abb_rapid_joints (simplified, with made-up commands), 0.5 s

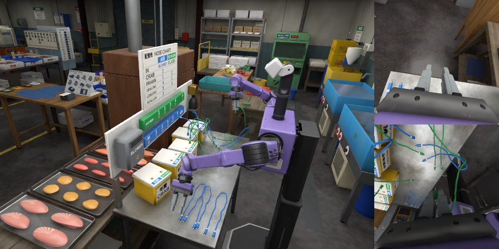R joints 89 90 119 118 76 141 40, 333 -322 333, -17 38 -91, -80 -59 -10, 12. L joints 169 62 -12 115 -83 -93 -27, 405 566 156, 0 64 -77, 100 0 0, 28. Torso joints 796. Base. Camera 103 1255 929, 32 -84 -43, -93 -37 3
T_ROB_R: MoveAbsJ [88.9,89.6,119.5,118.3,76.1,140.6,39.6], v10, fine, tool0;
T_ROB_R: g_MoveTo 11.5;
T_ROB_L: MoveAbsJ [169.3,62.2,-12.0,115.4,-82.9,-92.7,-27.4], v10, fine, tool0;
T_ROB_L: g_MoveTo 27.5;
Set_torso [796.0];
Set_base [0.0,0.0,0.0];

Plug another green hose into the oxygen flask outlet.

T_ROB_R: MoveAbsJ [109.3,61.5,114.9,97.0,81.7,152.1,60.8], v300, fine, tool0;
T_ROB_R: g_MoveTo 0.0;
T_ROB_L: MoveAbsJ [169.5,62.2,-12.1,115.3,-82.8,-92.7,-27.5], v10, fine, tool0;
Set_torso [795.2];
